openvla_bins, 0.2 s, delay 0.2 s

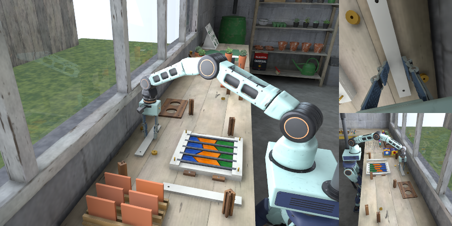R -97 107 1349, -1 90 44, -97 -13 23, 39. Base. Camera 708, 1 -90 -43

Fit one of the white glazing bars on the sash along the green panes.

140 100 110 128 128 128 56 128 128 128
